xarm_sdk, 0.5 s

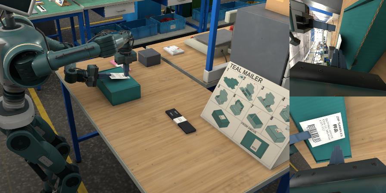R 526 -59 127, -2 -1 -100, 100 2 -2, 0. L 444 -1 111, 97 4 -24, -24 0 -97, 0. Base. Camera 4 -1345 849, 37 76 -53, 89 -45 -1
right.set_servo_cartesian([526.0, -59.0, 127.4, -179.0, 0.7, 91.3])
right.set_gripper_position(0)
left.set_servo_cartesian([444.0, -0.5, 110.7, -104.0, 0.5, -88.0])
left.set_gripper_position(2)
base.move(0.0, 0.0, 0.0)

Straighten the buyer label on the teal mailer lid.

right.set_servo_cartesian([530.1, -5.4, 95.7, -179.2, 0.3, 91.8])
right.set_gripper_position(1)
left.set_servo_cartesian([442.4, -0.5, 105.3, -104.1, 0.6, -88.0])
left.set_gripper_position(4)
base.move(0.0, 0.1, 0.0)
